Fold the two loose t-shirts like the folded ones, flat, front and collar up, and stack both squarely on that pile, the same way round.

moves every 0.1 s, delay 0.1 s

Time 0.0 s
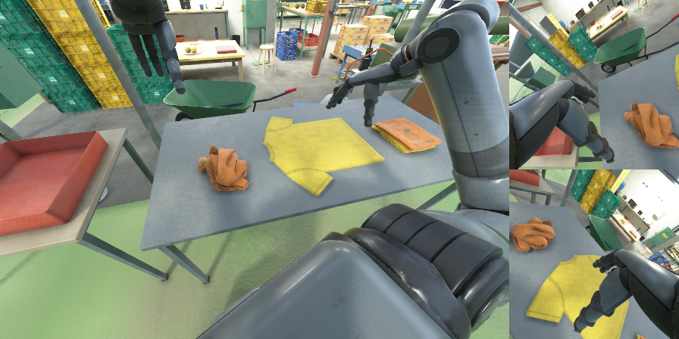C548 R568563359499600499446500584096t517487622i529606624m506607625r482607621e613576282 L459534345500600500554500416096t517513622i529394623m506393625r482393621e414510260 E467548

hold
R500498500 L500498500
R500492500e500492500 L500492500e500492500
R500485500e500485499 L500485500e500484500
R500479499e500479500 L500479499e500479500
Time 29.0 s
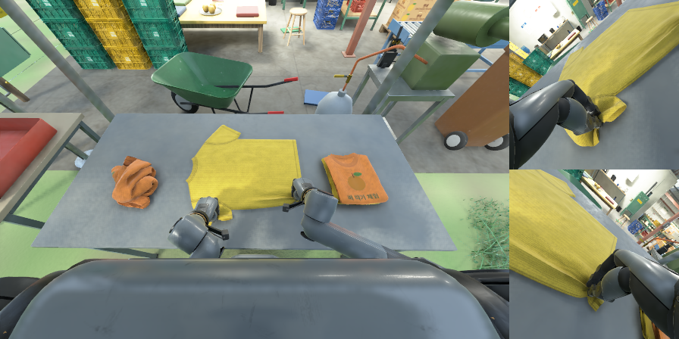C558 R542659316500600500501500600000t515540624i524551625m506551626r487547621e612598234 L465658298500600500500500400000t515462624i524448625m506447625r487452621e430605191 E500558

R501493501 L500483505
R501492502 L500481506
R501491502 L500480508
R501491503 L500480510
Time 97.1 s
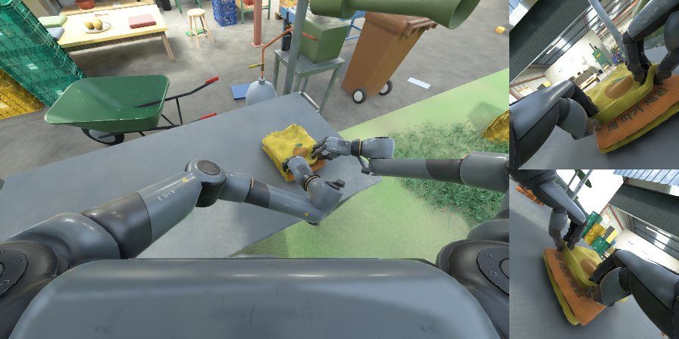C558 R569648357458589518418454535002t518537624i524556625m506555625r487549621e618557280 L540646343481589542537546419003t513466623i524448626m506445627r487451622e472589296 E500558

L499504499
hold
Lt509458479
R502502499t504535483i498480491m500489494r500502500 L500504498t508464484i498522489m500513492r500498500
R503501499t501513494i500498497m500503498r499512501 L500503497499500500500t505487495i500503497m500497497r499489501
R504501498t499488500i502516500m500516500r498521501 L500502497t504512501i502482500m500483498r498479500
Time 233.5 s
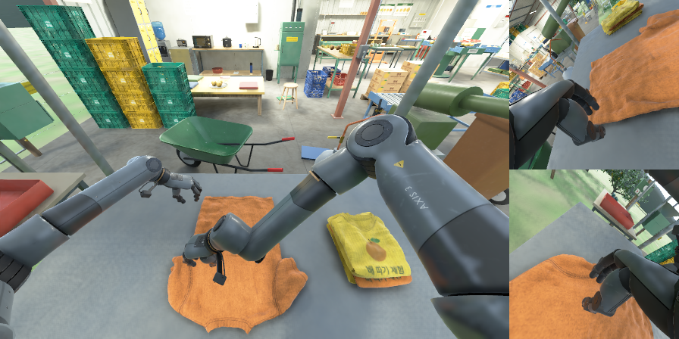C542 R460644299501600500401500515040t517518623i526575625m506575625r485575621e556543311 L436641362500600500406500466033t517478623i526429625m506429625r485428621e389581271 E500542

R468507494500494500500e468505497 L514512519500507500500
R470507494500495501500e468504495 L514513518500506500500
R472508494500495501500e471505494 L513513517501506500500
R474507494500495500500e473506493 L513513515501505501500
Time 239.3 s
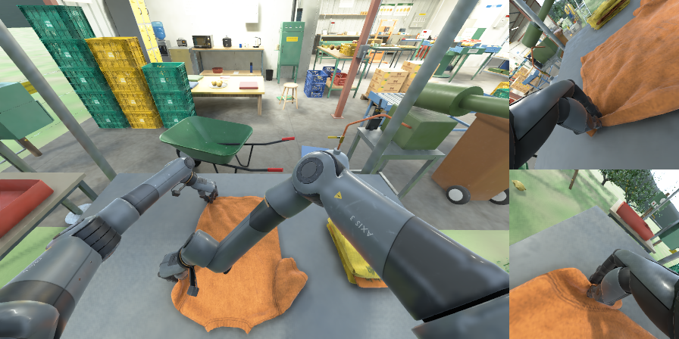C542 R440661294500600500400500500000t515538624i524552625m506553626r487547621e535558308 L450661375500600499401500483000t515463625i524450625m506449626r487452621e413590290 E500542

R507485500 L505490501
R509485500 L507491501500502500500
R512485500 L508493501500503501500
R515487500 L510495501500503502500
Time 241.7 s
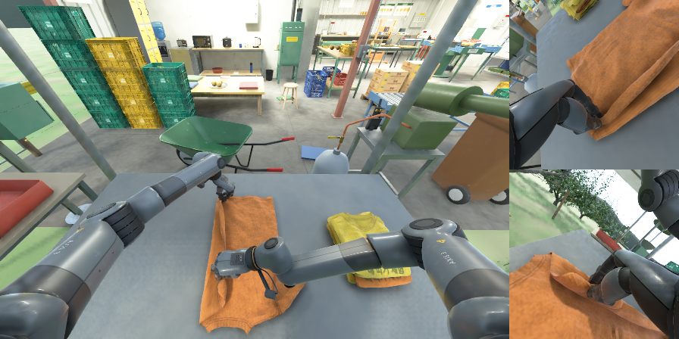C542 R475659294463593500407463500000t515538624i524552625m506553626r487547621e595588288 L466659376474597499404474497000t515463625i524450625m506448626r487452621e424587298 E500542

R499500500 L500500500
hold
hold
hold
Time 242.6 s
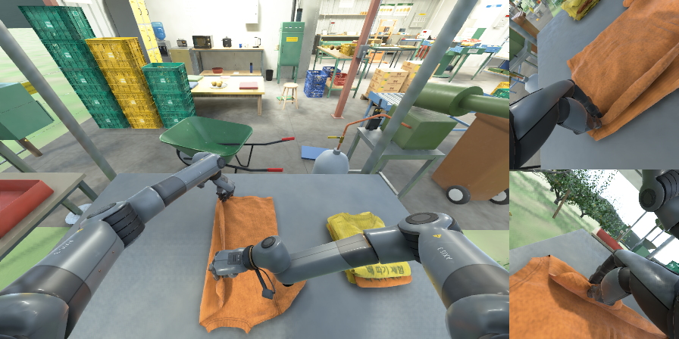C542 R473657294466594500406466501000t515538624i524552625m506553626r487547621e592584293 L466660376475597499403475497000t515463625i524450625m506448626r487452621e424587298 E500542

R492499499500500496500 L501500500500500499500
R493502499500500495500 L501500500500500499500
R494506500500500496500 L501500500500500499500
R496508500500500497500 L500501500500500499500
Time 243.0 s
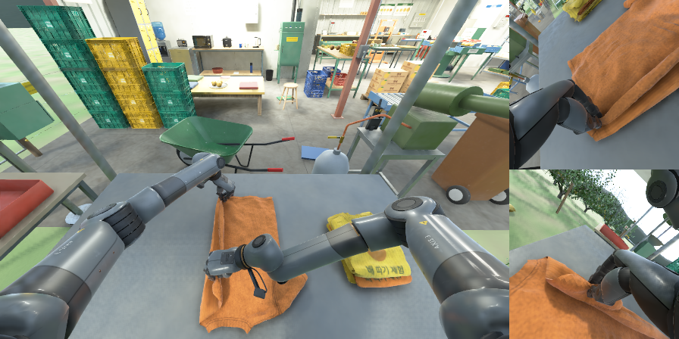C542 R470658294472596500404472500000t515538624i524552625m506553626r487547621e588581297 L466660376476597499403476497000t515463625i524450625m506448626r487452621e425587298 E500542

R499506500500500498500 L500501499500500499500
hold
hold
hold
R499499500500500497500 L501500500500500498500
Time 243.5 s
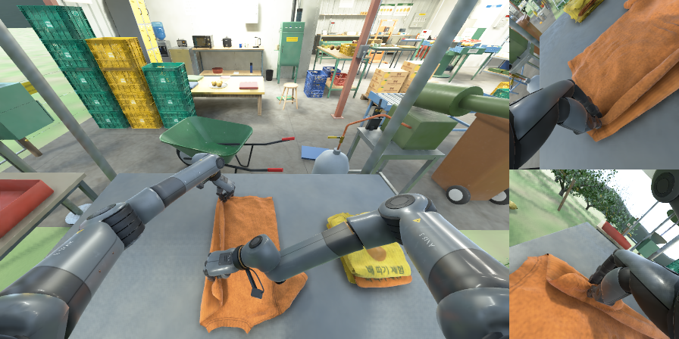C542 R469660294474597500403474500000t515538624i524552625m506553626r487547621e585581299 L466660376478597499403477497000t515463625i524450625m506448626r487452621e424587298 E500542

R499500499500500494500t506532484i499482491m500490494r500505500 L502500500500500496500t506464482i499518491m500510494r500497500
R500500499500500492500t503508495i500501498m500506498r499511501e481475517 L501500500500500495500t503487494i500500499m500496498r499492500
R500500500500500492500t502487500i502518500m500514499r498521501 L501500500500500495500t502509499i501490499m500484500r498482500e497499499
R500500500500500493500t502481500i502519500m500520499r498522501 L502500500500500495500t502515499i502482500m500486499
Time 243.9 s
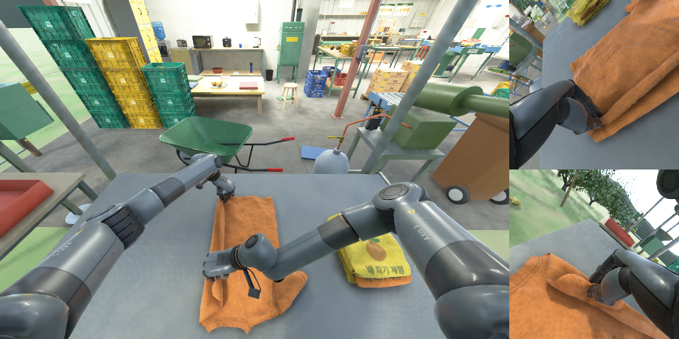C542 R470660294481598500402481500000t515539623i524553625m506555626r487552621e580574304 L467660376482598499402482497000t515462624i524448625m506447626r487449621e424588297 E500542

R501500499500500493500t501478501i502521499m500517499r499515499 L502500500501500495500t501518500i502480499m500486499r499491499
R501500500500500493500t500488500i501510499m500509499 L502500500501500495500t500510500i501488500m500494499r499493500
R500500499500500493500t500497500i500503499m500502500r500502499 L501500500500500495500t500503500i500497500
R500501500500500492500 L501500500500500495500
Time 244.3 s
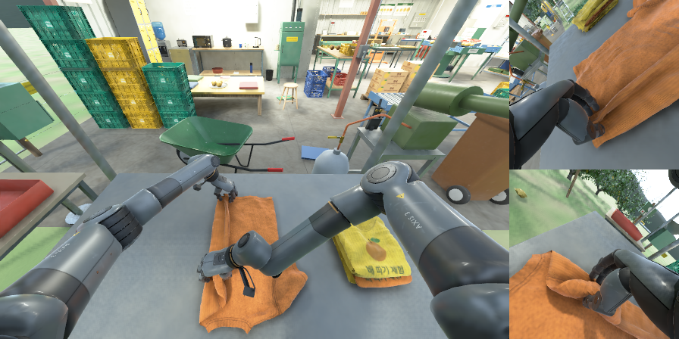C542 R470660294492600500400492500039t517519623i526575624m506574624r485572621e572565308 L468660376490599500401490497030t517476623i526429624m506431624r486434621e423588297 E500542

R501501500500500492500i500498501m500499501 L502500499500500495500t500499500i500502500m500501500
R501500500500500493500m500499500 L502500499500500495500
R502500499500500493500t500505500i500499500r500496500e478478503 L503500500500500495500
R509500500500500495500t500510499i500497499m500498499 L507500500
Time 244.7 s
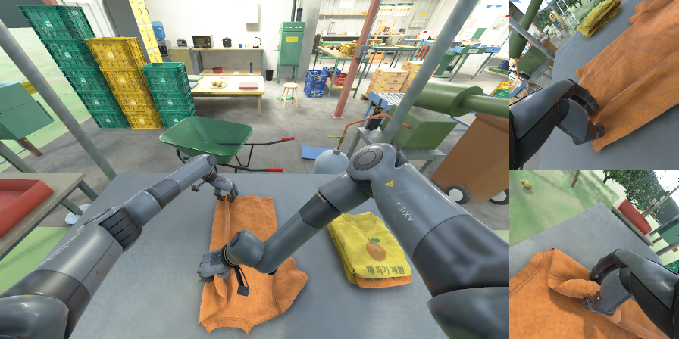C542 R471660294503600500400503500037t517520623i526573625m506574625r485573621e562556311 L469660376498600500400498497029t517476623i526431624m506431624r485431621e423589296 E500542

R516500500500500497500t500512498i500496499m500497499 L512500500500499498500
R521500500500500498500t500506499r500498500 L515500500500498498500
R524499500500500497500t500501500i500499500m500498500r500498500 L516499500500498498500
R525499500500500497500t500498501r500497500 L516499500501498498500
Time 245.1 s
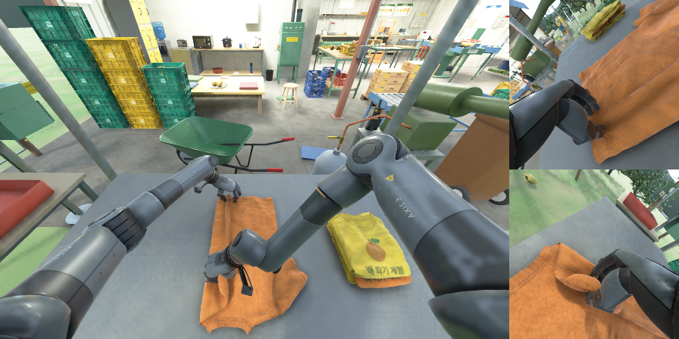C542 R477661294509600500400509501023t517530622i526570624m506571624r485569621e562552311 L474661376502600500400502495028t517476623i526431624m506431624r485431621e425590296 E500542

R525498499500500497500t500497501 L515498499501498498500
R528498500e518491496 L512498499500497498500
R529496502500501500500r500499500e528494494 L511497500500496499500
R529492503500502502500t500493501i500503501m500503501r499507500e534494491 L510494499500495499500
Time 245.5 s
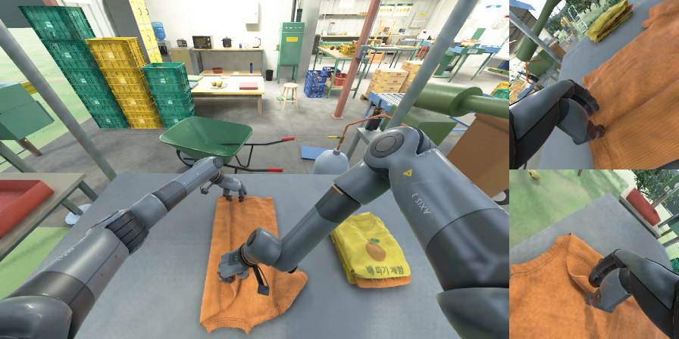C542 R489660294513599500401513501025t517528623i526570624m506570624r486566621e570547310 L481660376505600500400505492028t517476623i526431624m506431624r485431621e426591296 E500542

R527488505500503504500 L510490497500495499500
R523486507500504504500 L508489493500494500500
R518484509500504504500t500497500i500501500m500501500 L506486493500494500500
R513483511500505504500 L504484493500495500500
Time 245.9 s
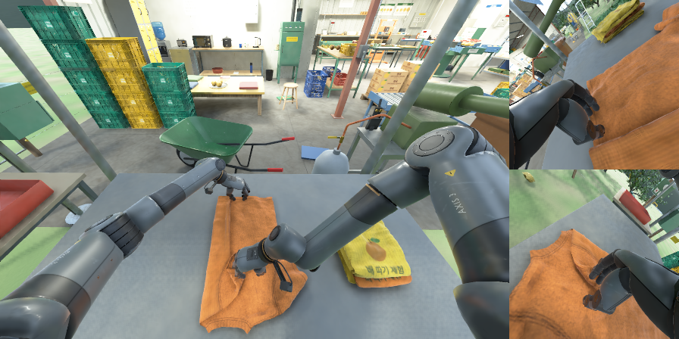C542 R501654297507600500400507506034t517522624i526572625m506573625r485573621e589544303 L485655374505600501402505483028t517476623i526431624m506431624r485431621e420592293 E500542

R511482512500505504500 L503484494500495500500
R508482512500504503500 L503485494500496500500e487496496
R506484512500504503500 L502487494500497500500
R503490507 L500492496500498499500
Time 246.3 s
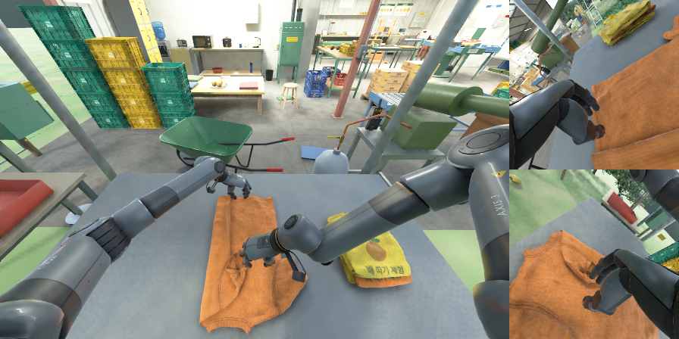C542 R505647301502600500401502512036t517521624i526573625m506573625r485573621e596540299 L486649372505600501403505476028t517476623i526431624m506431624r485431621e416592291 E500542

hold
hold
hold
hold
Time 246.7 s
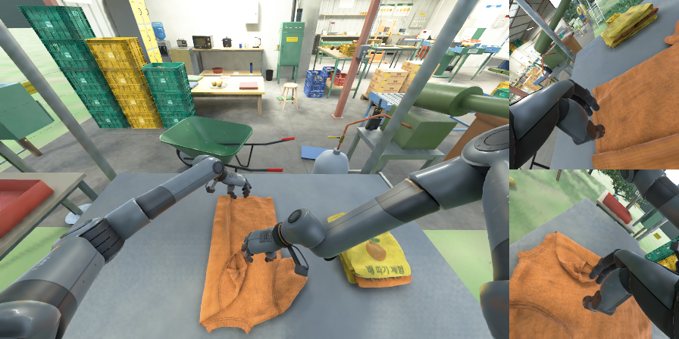C542 R506644303500600500401500514036t517521624i526573625m506573625r485573621e598539297 L486647371506600501403506475028t517476623i526431624m506431624r485431621e414591291 E500542

R512499506t500501500i500499500r500499500 L495500492500501501500t500504500i500496500m500496500r500496500
R524498513m500499500 L489500483500503501500t500505500i500495500m500495500r500495500
R529498517500501500500 L486499478500503501500
R531498519t500501500 L485499476500504501500
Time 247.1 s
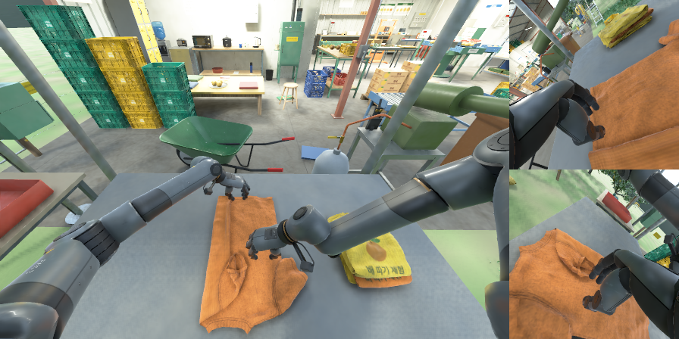C542 R511644306500600500401500514035t517521624i526572625m506573625r485573621e601537294 L484647367505600501403505477034t517478623i526428624m506428624r485428621e411591288 E500542

R531498523500501500500 L484500473499504502500
R529499525 L483501471499504502500
R526500528500501499500 L483500470499505501500
R521500531500502499500 L484500469499505501500
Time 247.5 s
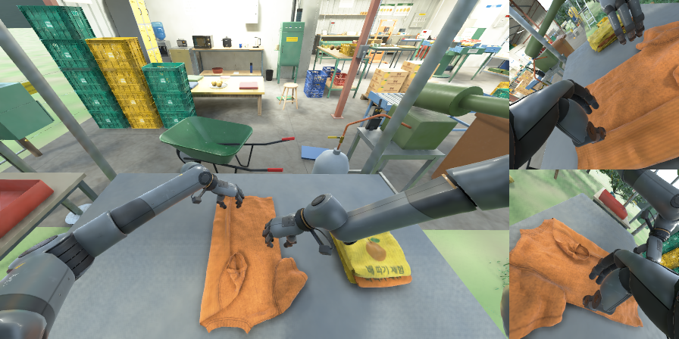C542 R524643316499600500401499516034t517522624i526572625m506572625r485572621e606533289 L477647356502600501402502482038t517480623i526426624m506426624r485426621e402591280 E500542

R513500533 L485500467499505501500
R506500535 L486500465499506501500
R501502539 L486501465499507501500
R499504542 L487502464499507501500e481488479
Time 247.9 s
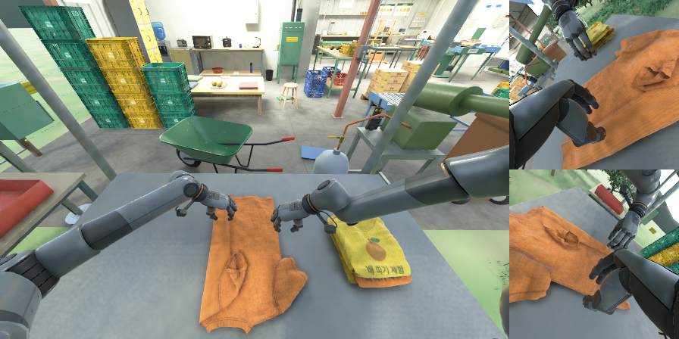C542 R531643332500600500402500517033t517522624i526572625m506572625r485572621e601532293 L469647339501600500400501491038t517481623i526426624m506426624r485426621e390588268 E500542

R498506544 L488502463500507501500
R496507544 L488503463500507500500
R496508542 L489504463499507500500
R495509539e482522514 L491505464499507500500
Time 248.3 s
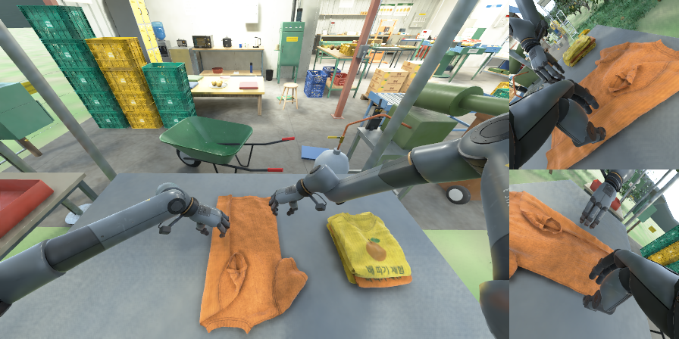C542 R530646349500600500401500517033t517522624i526572625m506572625r485572621e594536299 L464648325500600501400500501038t517481623i526426624m506426624r485426621e384584260 E500542

R493509535e484525512 L494506466499507500500
R490511530e484526510 L497506469499507500500
R486513526e481527510 L499508472500506500500
R483515523 L501510474500504500500
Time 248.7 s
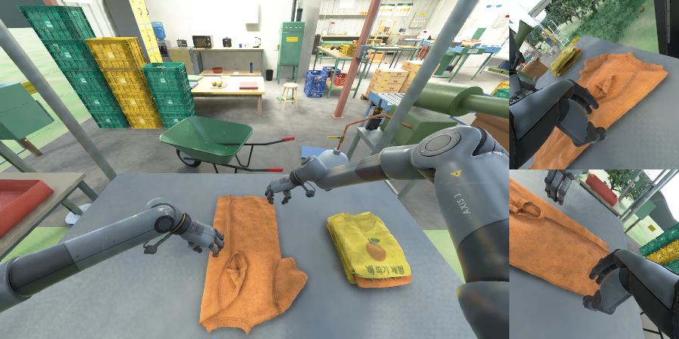C542 R527650365500600500401500517033t517522624i526572625m506572625r485572621e585546305 L461650310500600500401500511038t517481623i526426624m506426624r485426621e380580252 E500542

R482515520 L503511477499504500500
R483513516 L503511480499503500500
R490508509 L502507488500502500500
R497503503
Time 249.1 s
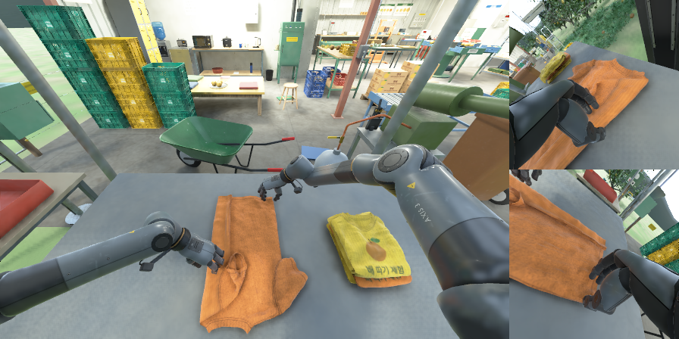C542 R519656374500600500401500517033t517522624i526572625m506572625r485572621e575557309 L462655300500600500401500517038t517481623i526426624m506426624r485426621e379579248 E500542

hold
hold
L507506500
L513511499
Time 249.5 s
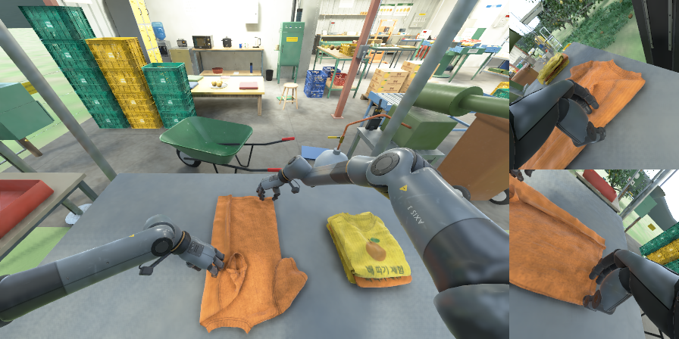C542 R518657374500600500401500517033t517522624i526572625m506572625r485572621e573558309 L462656299500600500402500518038t517481623i526426624m506426624r485426621e379579248 E500542

L517510498
L520507497
L523503496
L525501496
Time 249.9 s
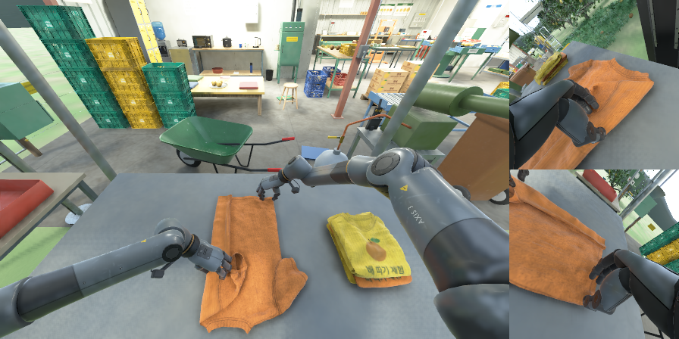C542 R518657374500600500401500517033t517522624i526572625m506572625r485572621e574558309 L469660298500600500402500518038t517481623i526426624m506426624r485426621e382586250 E500542

L528500495
L529500495
L530500494
L531500494
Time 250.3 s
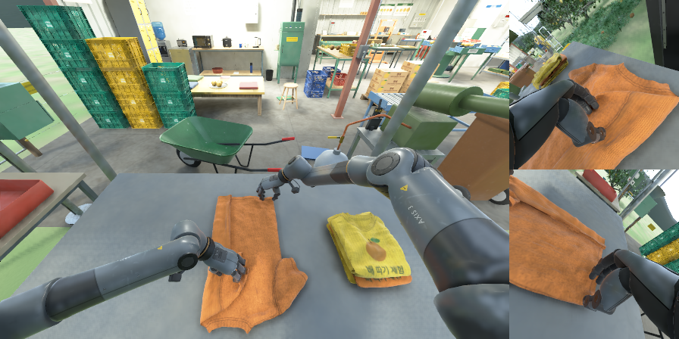C542 R518657374500600500401500517033t517522624i526572625m506572625r485572621e574558309 L481660296500600500402500518038t517481623i526426624m506426624r485426621e387594253 E500542

L532499493
L532499493
L531499495500499499500
L531498498500498499500
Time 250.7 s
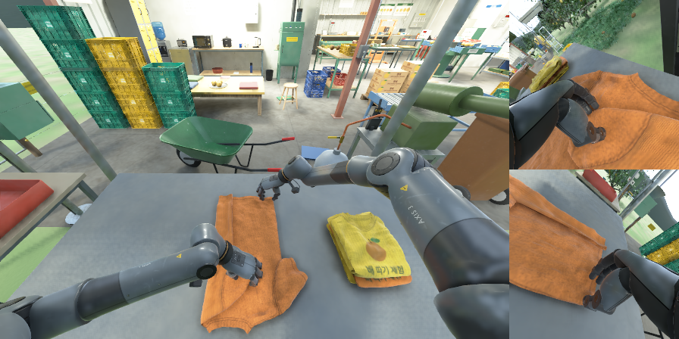C542 R518657375500600500401500517033t517522624i526572625m506572625r485572621e574558309 L495660293499600500402500518038t517481623i526426624m506426624r485426621e395602257 E500542

L530491500500497500500
L528484502500496500500
L527482503500496499500
L527484504500496500500
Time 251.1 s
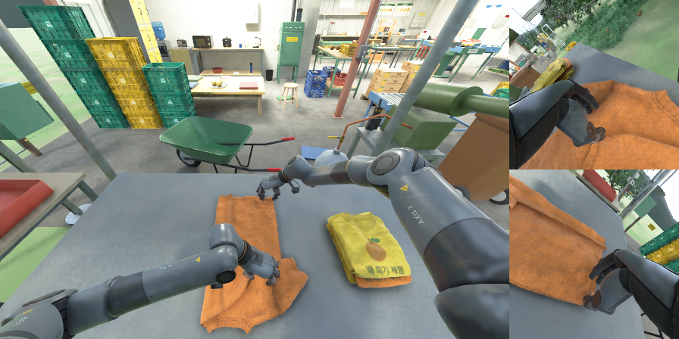C542 R518657374500600500401500517033t517522624i526572625m506572625r485572621e573558309 L508657293500600500401500514038t517481623i526426624m506426624r485426621e404608261 E500542

L527490504501496500500
L527495504500496500500
L526498504500496500500
L526499505500496499500
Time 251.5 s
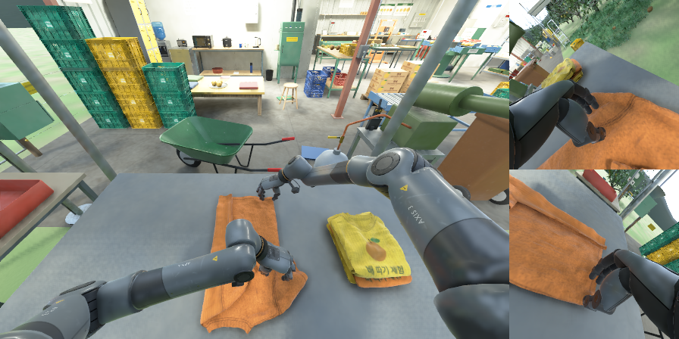C542 R518657374500600500401500517033t517522624i526572625m506572625r485572621e573558309 L520652295500600500400500508038t517481623i526426624m506426624r485426621e414612266 E500542

L525499505500497499500
L523500504501497500500
L521500504501497500500
L518499504
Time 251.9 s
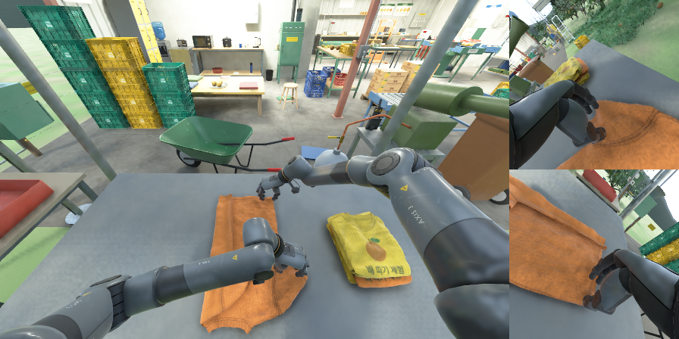C542 R518657374500600500401500517033t517522624i526572625m506572625r485572621e573558309 L531652297500600500400500502038t517481623i526426624m506426624r485426621e424615269 E500542

L511500502
hold
hold
hold
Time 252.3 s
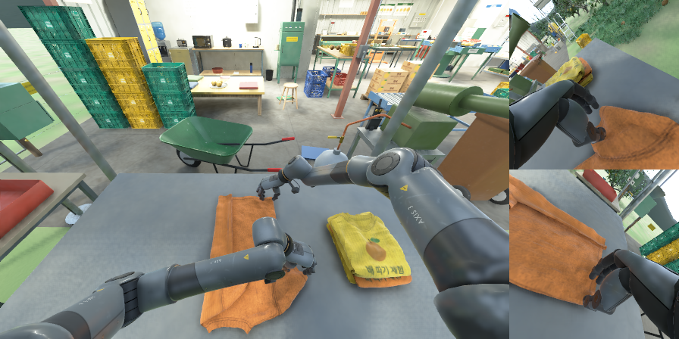C542 R518657374500600500401500517033t517522624i526572625m506572625r485572621e573558309 L536652298500600500400500501038t517481623i526426624m506426624r485426621e429616271 E500542

hold
R500507500500499500500 L503511497
R500515500500497500500e497520498 L506522495
R500518499e498525497 L505527496
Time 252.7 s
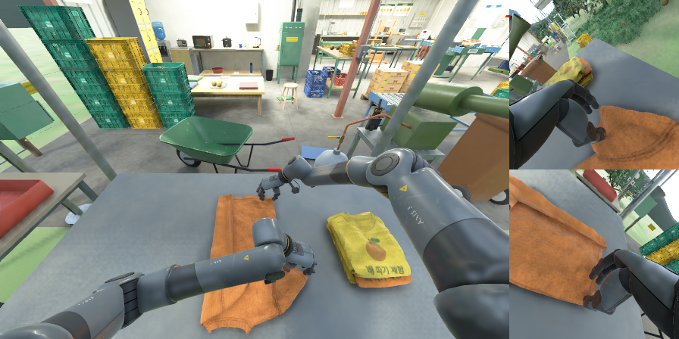C542 R518658375500600500401500517033t517522624i526572625m506572625r485572621e573560309 L537654298500600500400500501038t517481623i526426624m506426624r485426621e429616271 E500542

R501517500 L502526498
R500510500 L500517499
hold
hold
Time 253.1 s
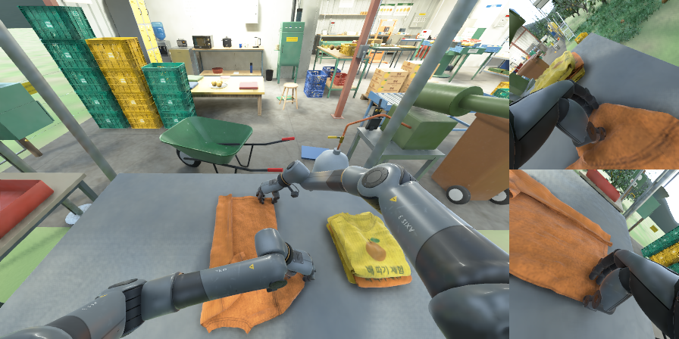C542 R518664375500600500401500514033t517522624i526571625m506571624r485572621e572567308 L538663297500600500400500501038t517481623i526426624m506426624r485426621e430618268 E500542

Lt500500501
hold
L499502500
L499504500
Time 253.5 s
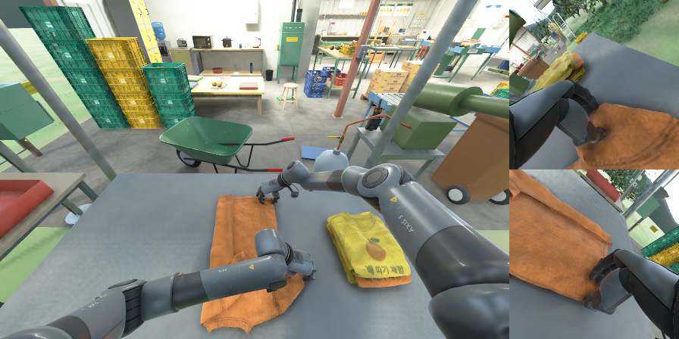C542 R518664375500600501401500515032t517522624i526571625m506571624r485572621e572567308 L538663297500600500400500501038t517481624i526426624m506426624r485426621e430618268 E500542

Li500500501
Ri500502500
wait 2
Li500499500
Rt500504500i500498501m500497501r500496500 Lt500495500i500505500m500503501r500504500
R498502500t500505500i500497500m500496500r500495500 L497502500t500494500i499506500m500504501r500505500
R497502500i500496500m500495500r500495500 L495502500m500505500r500505500
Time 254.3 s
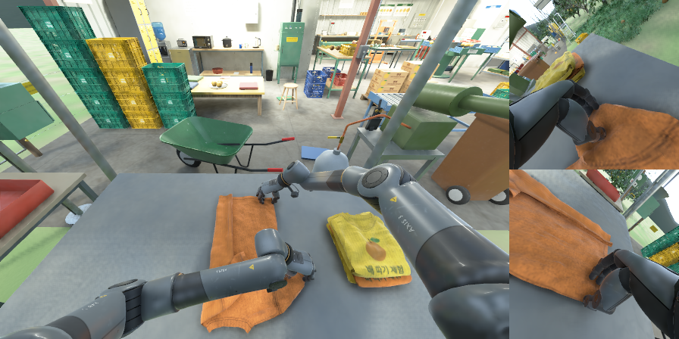C542 R518664375500600501401500515030t517524624i526570625m506570625r485570621e572568308 L538663297500600500400500501035t517480624i526428625m506428625r485427621e430618268 E500542

R497502500t500504500i500495500m500495500r500495500 L495502501t500494500i499507500m500506500r500505500
R497502500t500504500m500495500r500495500 L496502501t500494500i499507500m500506500r500505500
R497502500t500504500i500496500m500495500r500495500 L496502500i499507500m500505500r500505500
R497502500t500504500i500496500m500495500r500494500 L496502500t500494500i499507500m500506500r500505500
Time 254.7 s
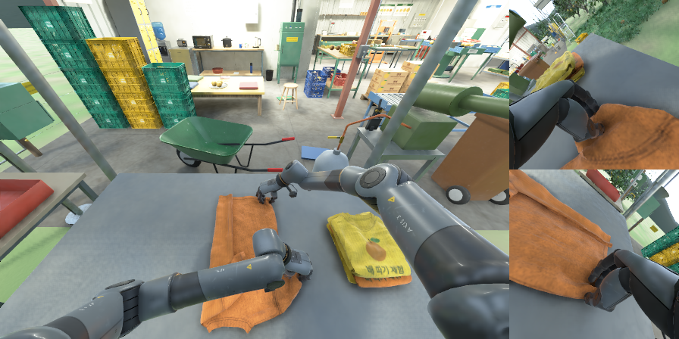C542 R516664375500600500401500515017t517529624i525564624m506563624r486563621e571568308 L536663297500600500400500501019t517472624i525438625m506435625r486435621e429618268 E500542

R497502501t500504500i500496500m500495500r500494500 L496502501t500494500i499507500m500506500r500505500
R497502501t500504500i500497500m500496500r501494500 L496502500t500494500i499507500m500506500r500505500
R498502500t500505500i500496500m500496500r501494500 L496502500t500494499i499508499m500506499r500505500
Rt500505500m500496501r501494500 L496502500t500493500i499508499m500506500r500505500
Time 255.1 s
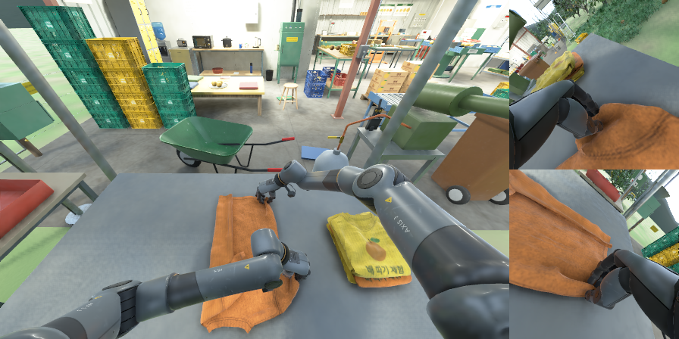C542 R515664375500600500401500515009t517533624i525559624m506558624r487557621e570568308 L535663297500600500400500501008t516467624i524444626m506441625r486440621e428617268 E500542

Rt500505500i500497501m500496501r501494500 Li499508499m500505500r500505500
R500502500t500506500i500496500m500495500r501494500 L497502501t501493499i500503499m500505500r500505500
Rt500506500i500495500m500494500r500495499 Lt501496499m500506500r500505500
Rt500507500i499494500m500494500 Lm500506499r500506500
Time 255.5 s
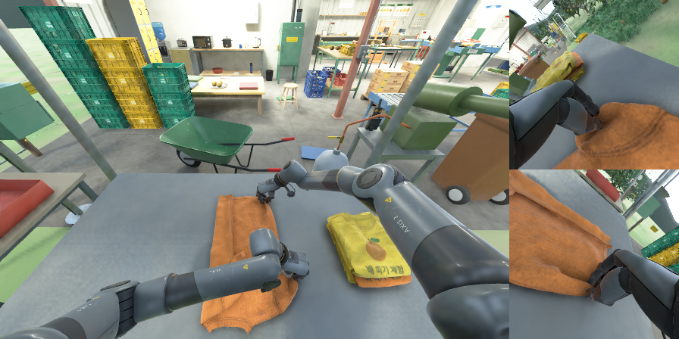C542 R514664375500600500401500515001t517537624i524556625m506553625r487550622e569568309 L534663297500600500400500501001t516464625i524446626m506446625r487446621e427617268 E500542

Rt500505499i499494499 Lt501493498i500506498m500502498r501506500
Rt500503498i499492498m500498499 Lt503477492i499514495m500505496
Rt501518494i499491496m500494497 Lt505463482i498522490m500509494
Rt504534487i499484493m500490495 Lt507457476i498527486m500512493
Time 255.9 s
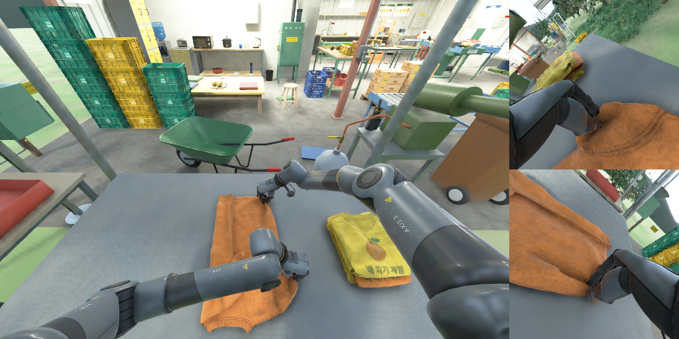C542 R514664375500600501401500514000t517536625i524552625m506550625r487548621e569568309 L534663297500600500400500501000t516463624i524446626m506448625r487452621e427617268 E500542

Rt507546476i498477488m500486492
Rt507545475i498475487
Rt507544475 Li498526487
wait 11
R500499500 L498493500
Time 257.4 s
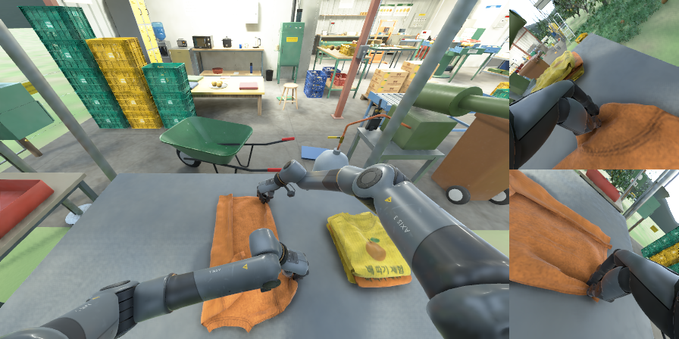C542 R515664375500600501401500515000t516540625i524553625m506551626r487548621e569568309 L534663297500600500400500501000t515461624i524447626m506448625r487452621e427617268 E500542

R500496500 L497484500
R499494500 L495480501
R498493500 L493480500
R497493500 L491481499
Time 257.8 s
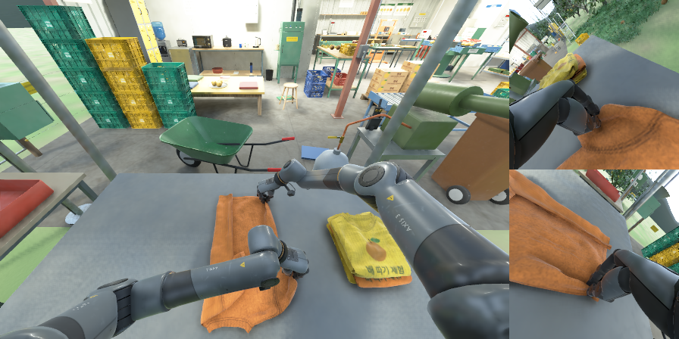C542 R514662375500600500401500515000t516540625i524553625m506551626r487548621e570566308 L532657297500600500400500501000t515461624i524447626m506448625r487452621e424616268 E500542

R496494499 L488483500
R496495500500500499500 L486484500500500499500
R496495501500500498500 L484486500500500498500
R494495500499500497500 L482487500499500497500e483497491
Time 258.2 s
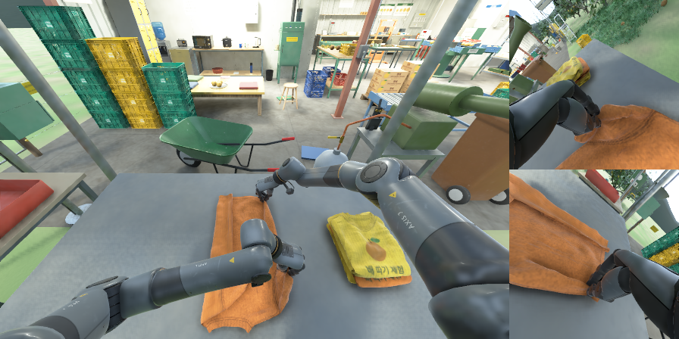C542 R513660375501600500401501515000t516540625i524553625m506551626r487548621e570564309 L528650297501600500400501501000t515461624i524447626m506448625r487452621e420614268 E500542

R493496500499500496500 L481488500499500496500
R494497500500500496500 L480490500500500496500
R494497501500500496500e494497500 L478492500500500496500
R493498500499500496500e492501501 L478494500500500496500
